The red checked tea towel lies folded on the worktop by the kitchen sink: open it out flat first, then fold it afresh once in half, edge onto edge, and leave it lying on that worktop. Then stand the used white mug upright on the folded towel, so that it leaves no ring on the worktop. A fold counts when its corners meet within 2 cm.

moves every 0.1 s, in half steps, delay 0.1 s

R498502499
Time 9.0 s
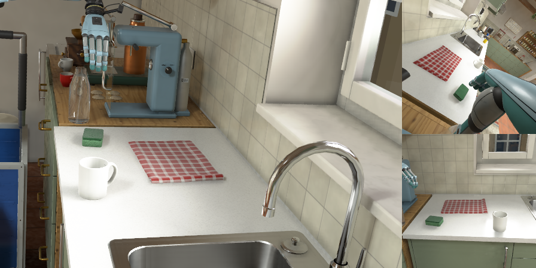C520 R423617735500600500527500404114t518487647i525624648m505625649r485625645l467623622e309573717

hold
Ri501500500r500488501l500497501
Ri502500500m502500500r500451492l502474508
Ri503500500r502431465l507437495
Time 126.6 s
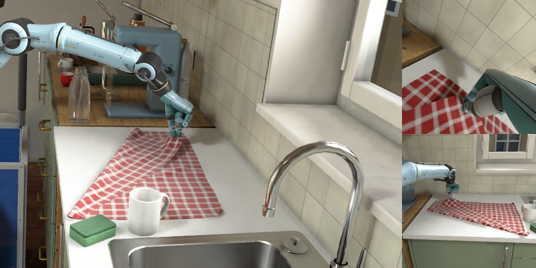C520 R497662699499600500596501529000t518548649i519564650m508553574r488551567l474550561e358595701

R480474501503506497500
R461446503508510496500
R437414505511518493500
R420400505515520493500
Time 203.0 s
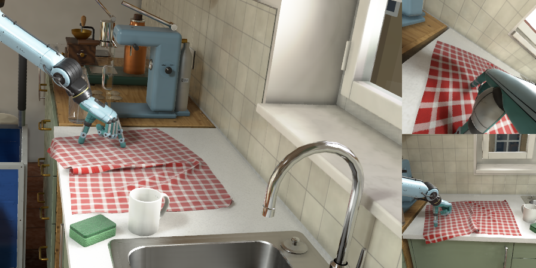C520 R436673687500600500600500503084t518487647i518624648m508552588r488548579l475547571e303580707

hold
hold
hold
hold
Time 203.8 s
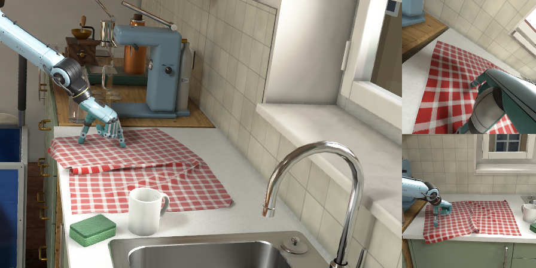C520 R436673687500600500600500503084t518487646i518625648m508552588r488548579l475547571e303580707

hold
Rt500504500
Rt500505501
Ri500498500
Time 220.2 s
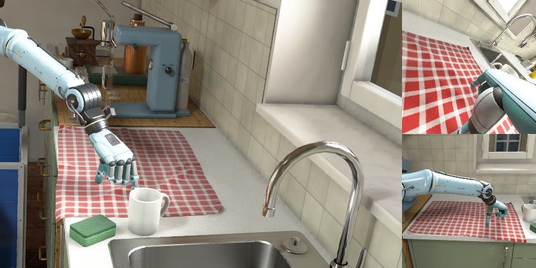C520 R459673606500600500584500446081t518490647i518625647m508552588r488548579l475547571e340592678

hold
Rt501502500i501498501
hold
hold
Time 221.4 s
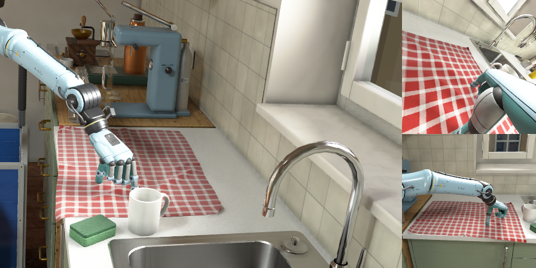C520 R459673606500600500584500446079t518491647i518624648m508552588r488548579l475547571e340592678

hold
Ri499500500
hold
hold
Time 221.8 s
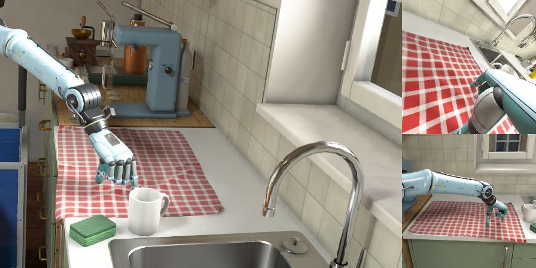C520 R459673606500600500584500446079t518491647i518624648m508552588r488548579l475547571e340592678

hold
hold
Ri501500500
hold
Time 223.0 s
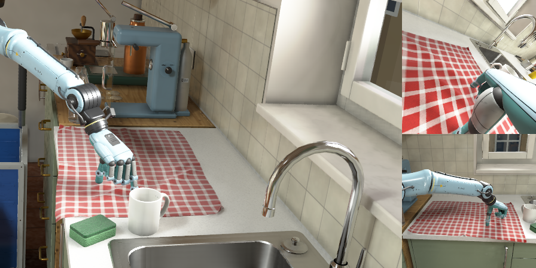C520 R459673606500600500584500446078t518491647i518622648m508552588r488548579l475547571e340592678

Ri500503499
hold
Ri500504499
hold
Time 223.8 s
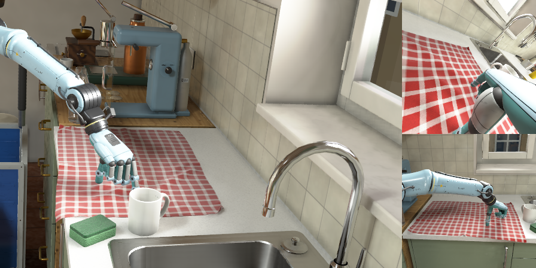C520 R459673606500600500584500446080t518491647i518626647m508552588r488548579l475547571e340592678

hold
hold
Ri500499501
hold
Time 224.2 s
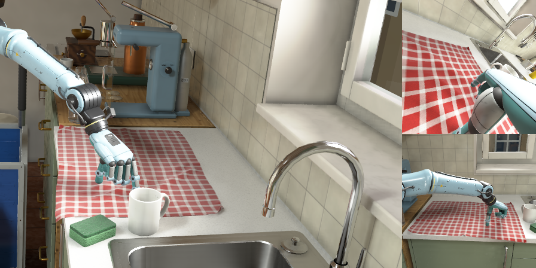C520 R459673606500600500584500447080t519491647i518626647m508552588r488548579l475547571e340592678

Ri500498501
hold
hold
Ri500498500
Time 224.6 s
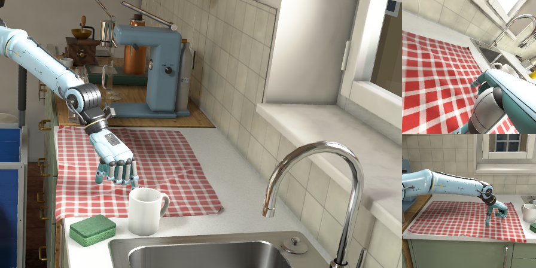C520 R459673606500600500585500447080t519491647i518625648m508552588r488548579l475547571e340592678

hold
hold
hold
hold
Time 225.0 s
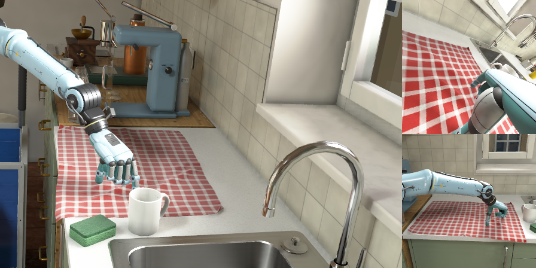C520 R459673606500600500585500447079t519491647i518624647m508552588r488548579l475547571e340592678

hold
Ri500497501
Rt500501500i500495501
Ri500494502
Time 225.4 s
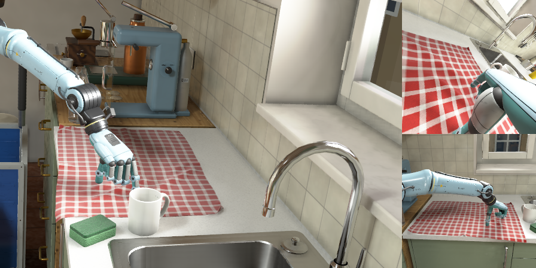C520 R459673606500600500585500447079t519491647i518623648m508552588r488548579l475547571e340592678

Ri500493502
R496496499500498500500t499510503i500490503
R492470493500496500500t499512502i500490501
R484446486500492500500t499514501i500489500
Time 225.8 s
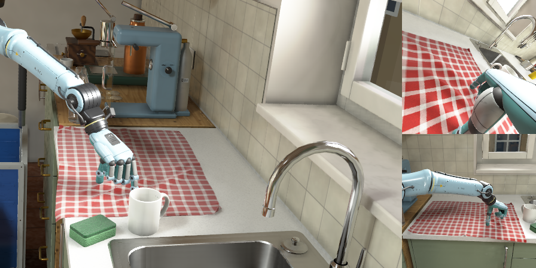C520 R459672606500600500585500447066t518499649i518612650m508552588r488548579l475547571e340591678

R475426476499488496500t500509500i500493499
R461426467498484489500t500508499i500493499
R447442453493478478500t500509500i500492500
R434456442492476469500t500510500i500490500
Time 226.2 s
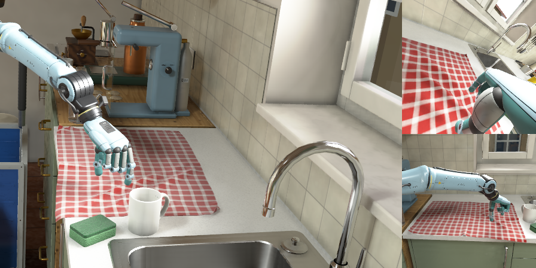C520 R456662602503600499588497453050t518510648i518603649m508552588r488548579l475547571e337590677

R426468433490474464500t500510500i500489500
R422472427488474462500t500509500i500489500
R423474425488474462500t500501500i500496500
R423476425488472462500t501518496i502480496m500500497r500500497l500500498
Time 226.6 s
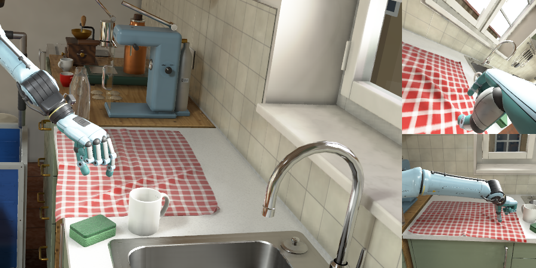C520 R444655590525597495591474469031t518522648i518589649m508552588r488548579l475547571e324588676

R423476425489472460500t500501500i500498500m499500500r500500499l500499500
R423480425489472460500t500500501i499501501m500500501l500500501
R424486428489472460500t500495501m500500502r500500501
R429498432489474460500
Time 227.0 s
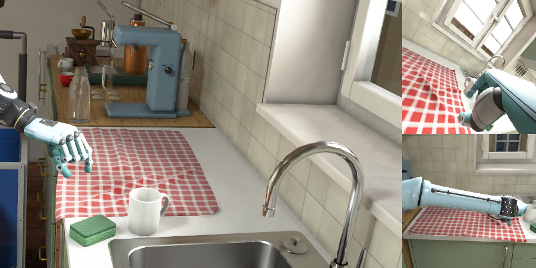C520 R433651578546588495587453485026t518525648i518586649m508552588r488548578l475547571e318593670

R437510439493474459500
R445524446498476459500
R451536453502474458500
R456544458505474457500
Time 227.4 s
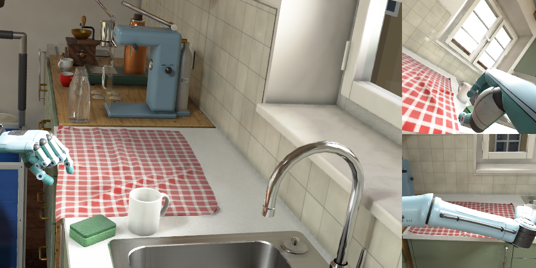C520 R425652570563577498577437497026t518525648i518586650m508552589r488548578l475547571e316598663

R457550461505474457500
R459556462505476457500
R460560464505476457500
R464560466505476457500
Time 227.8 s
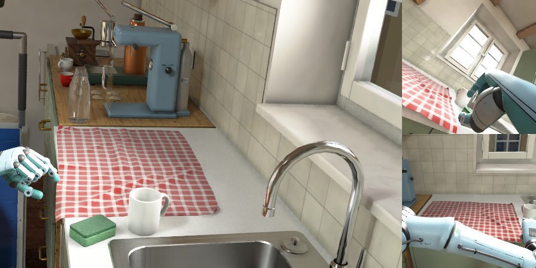C520 R419658564579560509560420505026t518525648i518586650m508552589r488548578l475547571e316609649

R472560473505476462500
R482560479506480466500
R500566487506484472500
R511568493506488477500
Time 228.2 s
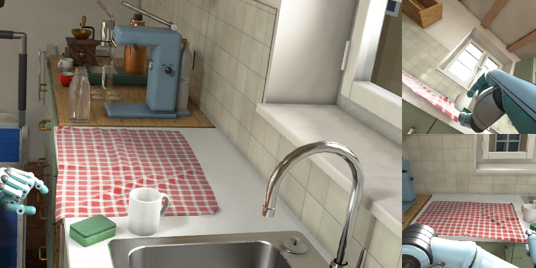C520 R415666560588542520541409509026t518525648i518586650m508552589r488548578l475547571e318622635

R520566497505492481500
R519556500505494485500
R515536501
hold
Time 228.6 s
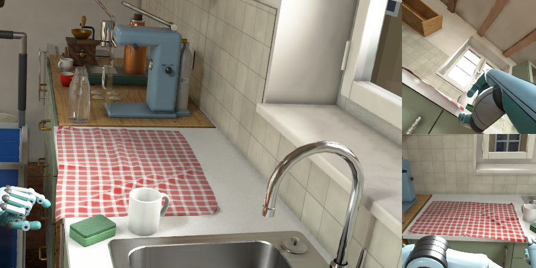C520 R418676560591532525531405508026t518525648i518586650m508552589r488548578l475547571e322633628

hold
R498502499
hold
hold
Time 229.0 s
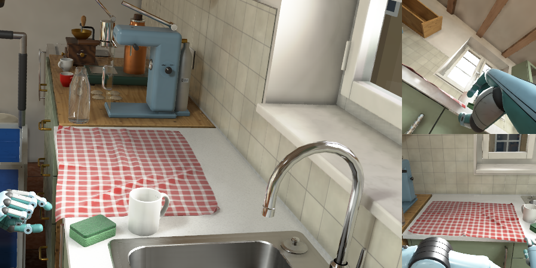C520 R418677560592531526530405508026t518525648i518586650m508552589r488548578l475547571e323635627

R506500502
R516500504
R525500507e520510509
R529500508
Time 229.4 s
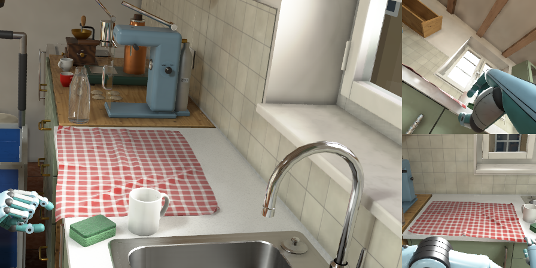C520 R420676560591531526530405508026t518525648i518586650m508552589r488548578l475547571e324635627

R528498510
R528498510
R529498508
R528498506
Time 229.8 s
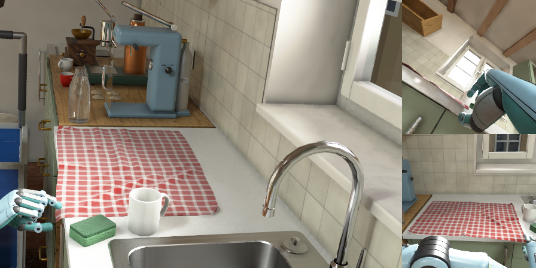C520 R425676562591531526530405508026t518525648i518586650m508552589r488548578l475547571e326636628

R519500505
hold
hold
hold
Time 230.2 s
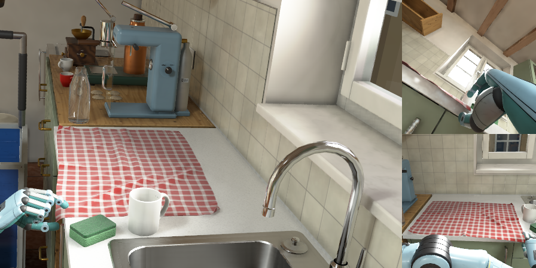C520 R428676563591531526530405508026t518525648i518586650m508552589r488548578l475547571e327636629

Ri500498500
Rt500504501i500494500
Ri500494500
Rt500505500i500493500
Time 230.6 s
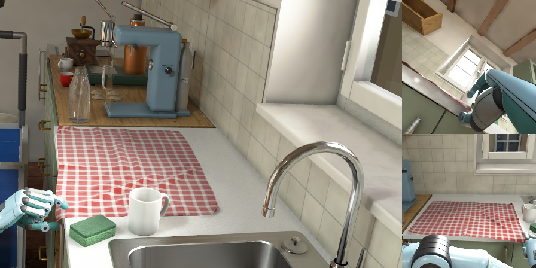C520 R428676563591531526530405508021t518528648i518581650m508552589r488548578l475547571e328636629

Rt499506500i500493500
Rt499506500i500493500
Rt500505500i501493500
Rt500505500i501493500
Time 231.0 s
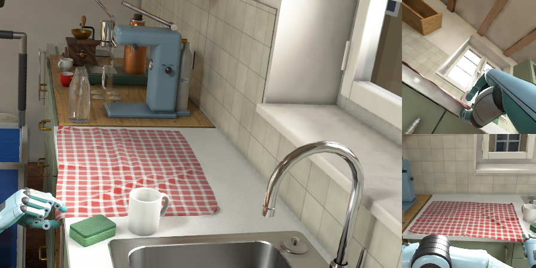C520 R428676563591531526530405508010t518535648i518573650m508552589r488548578l475547571e328636629

Rt500506500i501493500
Rt500506500i501493500
Rt500506500i501493500
Rt500506500i501493499
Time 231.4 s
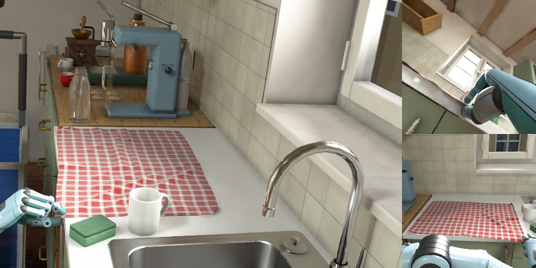C520 R428676563591531526530405508000t518542648i520564650m508552589r488548578l475547571e328636629

Rt500506500i501493498
Rt500506499
Rt500508499
Rt500506498i500496499
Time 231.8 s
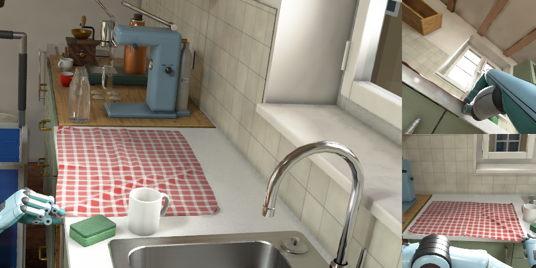C520 R428676563591531526530405508000t518544649i520562650m508552589r488548578l475547571e328636629

Rt501510497i501491497m500500497r500500498l500500498
Rt501514495i502486495m500500496r500500496l501500497
Ri502486495m500500496
Rm500500496r500500496l501501497
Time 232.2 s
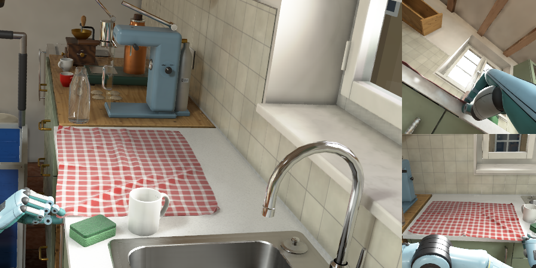C520 R428676563591531526530405508000t518546649i520562650m508552585r489548576l475547569e328636629

Rm500500496r500500497l501501497
Rm500500496r500500497l500501497
Rm500500496r500501497l500500497
Rm500500496r500501497l500500497
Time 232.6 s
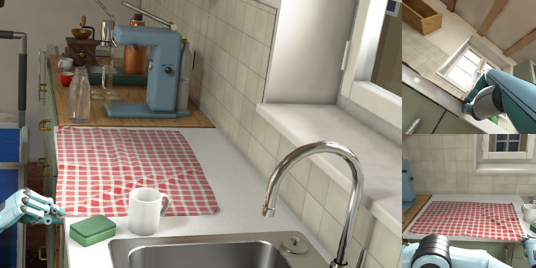C520 R428676563591531526530405508000t518546649i520562650m508552580r489548572l475548565e327636629

Rm500500497r499501497l500501497
Rm500501497r499501497
Rl500501498
Rm500501498r500502499l500501499
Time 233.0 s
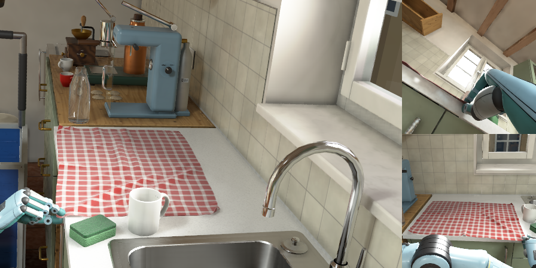C520 R428676563591531526530405508000t518546649i520562650m508553576r488549568l474549561e328636629

Rr500502499
hold
hold
R507478505495498513500
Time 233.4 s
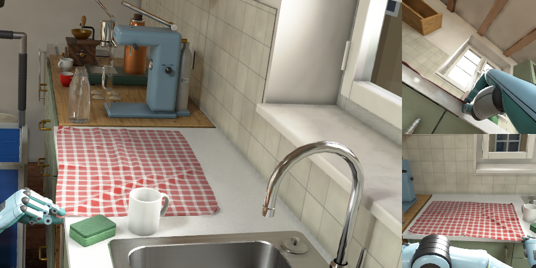C520 R428676563591531526530405508000t518546649i520562650m508553574r488551567l474550561e328636629

R516454510491498524500
R524430515488498538500
R527424518486498544500
R538418524486496546500
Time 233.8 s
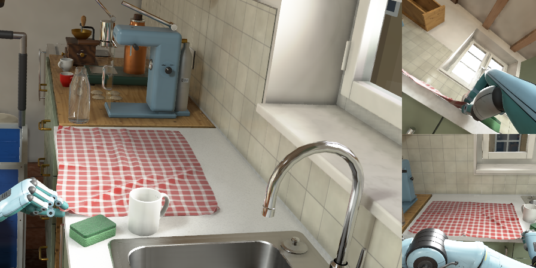C520 R430670564586544525543410512000t517545649i520562650m508553574r488551567l474550561e327631631

R541420528484496545500
R547420534484494545500
R551420540484494545500
R557422542484494545500
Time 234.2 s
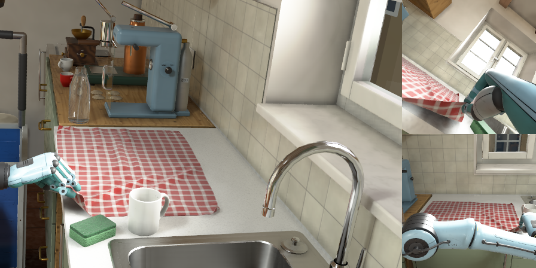C520 R438656570569569523565428522000t517545649i520562650m508553574r488551567l474550561e329617639

R558422545484494545500
R560426545484494545500
R563430548482494544500
R571436558481494542500
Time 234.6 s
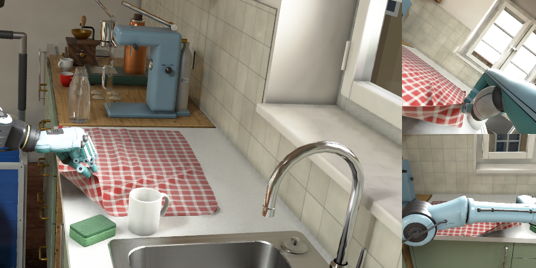C520 R446646576550584519579446530000t517545649i520562650m508553574r488551567l474550561e333612643

R578442567476494536500
R587452576473494533500
R593462583473492528500
R598478587472494524500
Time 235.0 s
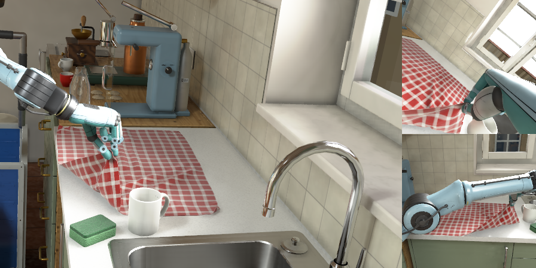C520 R458638586531595509587468538000t517546649i520562650m508553574r488551567l474550561e343609647

R600496583474494520500
R601518579478496513500
R600538570483496507500
R598554563485496501500
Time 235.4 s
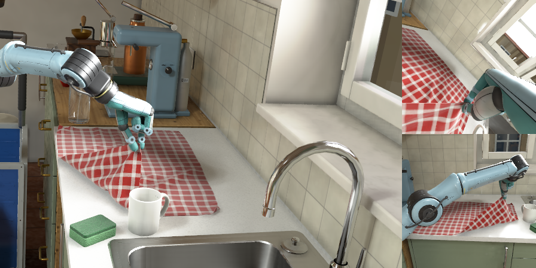C520 R477638600519598495588485545000t517546649i520562650m508553574r488551567l474550561e358612653

R595564556488496498500
R587570547
R578574537495498496500
R571576528
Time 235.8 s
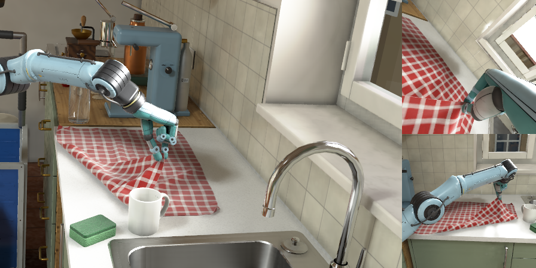C520 R490647607519598490587487547000t517546649i520562650m508553574r488551567l474550561e364616656

R566576524499500496500
R559574519499500496500
R551568517
R543558511499500496500
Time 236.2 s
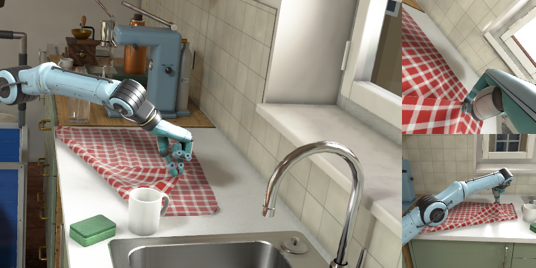C520 R501659611521597490587486548000t517546649i520562650m508553574r488551567l474550561e371622657

R533548508499500496500
R519532505499500496500
hold
R500506500
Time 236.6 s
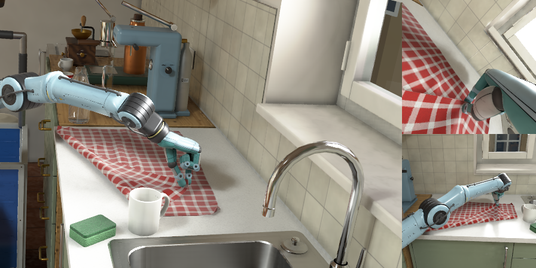C520 R507666613523597490587485548000t517546649i520562650m508553574r488551567l474550561e375627657

hold
hold
hold
hold
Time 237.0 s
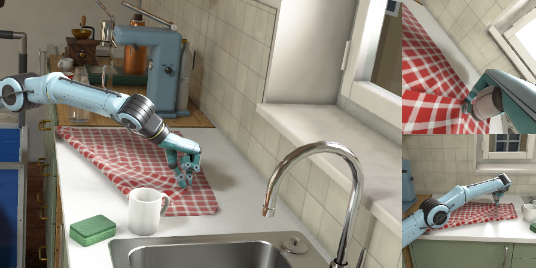C520 R508667613523597489587484548000t517546649i520562650m508553574r488551567l474550561e376627657

hold
Rt502511496i502489496m500500501
Rt501501498i500500499m500499506r500500503l501498504
Rt501490500i499513500m500498509r500496507l502496506
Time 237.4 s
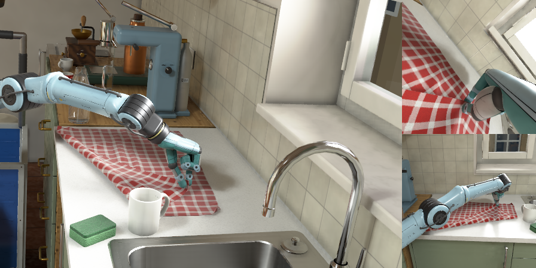C520 R508667612523597489587484548000t517546648i520562650m508553575r488551567l474550561e375627657

Rt501486500i499517500m500499507r500498506l500498505
Ri498516500l500499503
Ri499507500m500500503r500500502l500500502
Rr500500502l501500502
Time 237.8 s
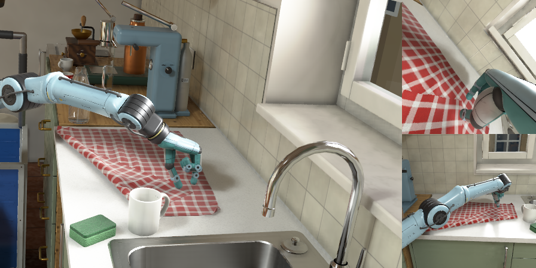C520 R508667612523597489587484548016t518532648i518580649m508552584r488548574l474546567e375627657

Rm500500503r500500502l501500502
Rm500500503r500500502l500500502
Rr500500502l500500502
Rr500500502
